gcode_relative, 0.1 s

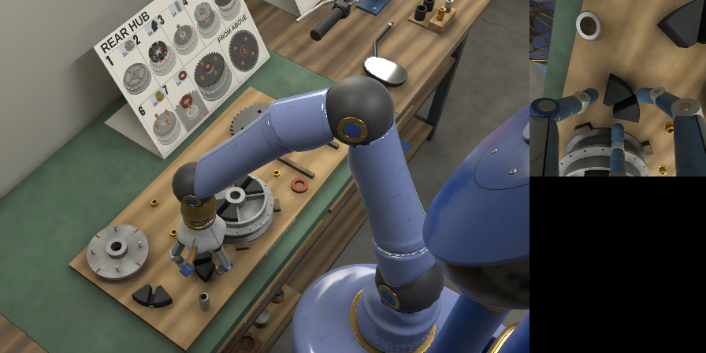R 416 128 47, 0 -1 -100, 100 -6 0, 55, tips 0 -36 147, 31 18 147, -31 18 146. Camera -63 538 1157, 37 -46 -80, -77 -63 0

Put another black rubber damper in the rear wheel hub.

G91 G1 X-0.1 Y-1.0 Z-1.2 A0.0 B0.0 C0.0 S55.2
